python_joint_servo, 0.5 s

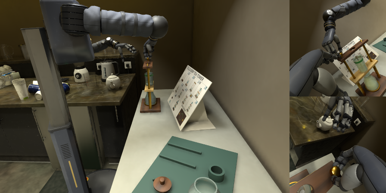R joints 81 11 -86 79 99 -58 -30, 510 114 1185, 0 -1 -100, -5 100 -1, 18, tips 13 29 124, 24 63 125, 6 61 124, -10 40 61, -21 40 55. L joints -17 48 20 120 108 -60 -47, 406 255 1191, 20 -52 -83, -53 65 -54, 96, tips 15 12 123, 21 -106 124, 4 -106 125, -13 -107 122, -28 -104 102. Torso joints 925. Camera 27 -992 1383, 34 86 -37, 92 -39 -7
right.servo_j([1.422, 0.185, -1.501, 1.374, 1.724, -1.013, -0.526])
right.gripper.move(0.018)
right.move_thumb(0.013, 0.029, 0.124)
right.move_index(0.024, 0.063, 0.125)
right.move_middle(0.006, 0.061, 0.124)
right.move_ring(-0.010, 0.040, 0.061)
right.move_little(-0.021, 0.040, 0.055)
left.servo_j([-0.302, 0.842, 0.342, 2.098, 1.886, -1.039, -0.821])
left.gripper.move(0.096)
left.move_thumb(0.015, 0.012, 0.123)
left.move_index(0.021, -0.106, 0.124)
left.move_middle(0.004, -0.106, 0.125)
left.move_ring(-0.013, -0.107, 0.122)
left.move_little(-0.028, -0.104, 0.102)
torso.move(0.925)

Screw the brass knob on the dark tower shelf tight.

right.servo_j([1.438, 0.210, -1.558, 1.664, 1.021, -1.070, 0.757])
right.gripper.move(0.003)
right.move_thumb(0.018, 0.048, 0.118)
right.move_index(0.022, 0.053, 0.122)
right.move_middle(0.006, 0.052, 0.120)
right.move_ring(-0.010, 0.041, 0.057)
right.move_little(-0.021, 0.040, 0.052)
left.servo_j([-0.306, 0.840, 0.346, 2.096, 1.889, -1.042, -0.826])
